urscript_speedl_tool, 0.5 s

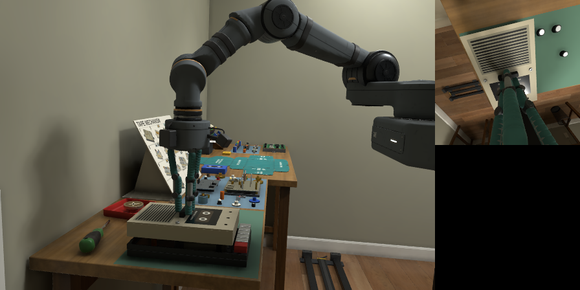R -64 250 798, 0 100 0, -37 0 93, 20. Base. Camera 350, 0 13 99, 100 -3 0

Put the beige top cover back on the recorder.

speedl(in_tool([-0.001, 0.000, 0.017, 0.00, 0.00, 0.02]), a=5)
rq_move(231)
set_base([0.000, 0.000, 0.000])
